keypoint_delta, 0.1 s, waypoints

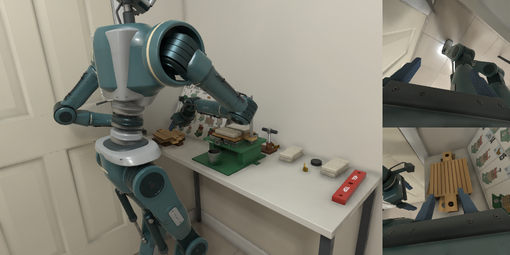R -104 372 1202, -48 67 56, 76 0 65, 52. L -299 523 1143, 4 99 -10, 83 -9 -55, 110. Base. Camera 1239, -2 30 95, 100 7 0

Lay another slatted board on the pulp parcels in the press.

R501520503506502503496502495 L499500500501500500501500500 B500501500
